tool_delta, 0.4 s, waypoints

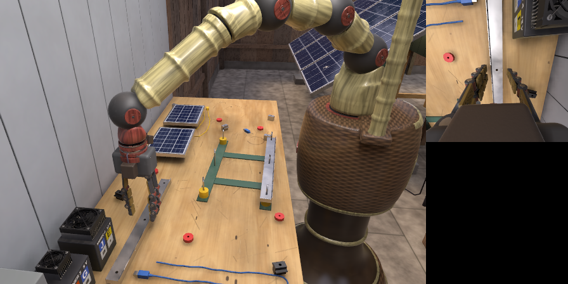R -188 533 622, 0 100 0, -99 0 17, 50. Base. Camera 584, 0 47 88, 100 1 0

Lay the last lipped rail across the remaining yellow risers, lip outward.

R500500528499499500471 B500500500
